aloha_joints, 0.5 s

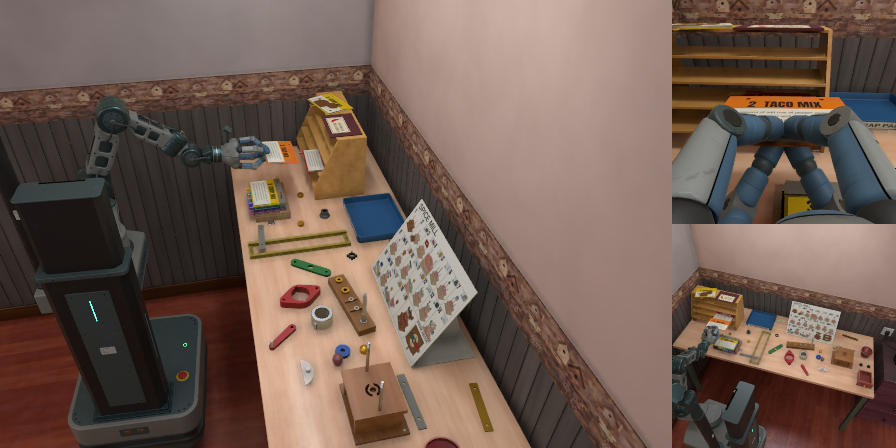R joints -13 91 18 120 8 -41 140, 308 -548 178, 11 -99 -10, -71 0 -70, 6, tips 0 -13 156, 12 0 156, 0 13 156, -12 0 157. Torso joints 440. Base. Camera -1438 -520 1184, 78 -13 -61, -16 -99 1
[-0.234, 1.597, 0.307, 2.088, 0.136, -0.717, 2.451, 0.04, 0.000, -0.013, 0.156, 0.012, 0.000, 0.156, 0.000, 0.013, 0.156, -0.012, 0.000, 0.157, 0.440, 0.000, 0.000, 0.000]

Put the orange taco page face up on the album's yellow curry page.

[-0.384, 2.009, 0.110, 2.326, -0.187, -0.706, 2.204, 0.00, 0.000, 0.013, 0.138, -0.026, 0.000, 0.125, 0.000, -0.024, 0.125, 0.027, 0.000, 0.124, 0.440, 0.000, 0.000, 0.000]
